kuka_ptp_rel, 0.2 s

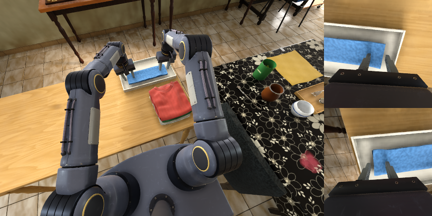R joints 2 68 -15 47 0 61 -9, 668 -258 33, 6 10 -99, -2 99 10, 43. L joints -20 83 -8 33 -7 65 21, 663 -28 34, 6 -10 -99, 0 99 -10, 43. Torso joints 510. Base. Camera 37 -23 726, 45 -16 -88, -33 -94 0

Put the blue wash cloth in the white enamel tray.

R: PTP_REL {A1 -0.90, A2 -1.95, A3 -0.75, A4 2.24, A5 0.50, A6 -0.97, A7 -0.18}
L: PTP_REL {A1 -0.80, A2 -1.46, A3 -0.39, A4 1.22, A5 -0.32, A6 0.12, A7 0.64}
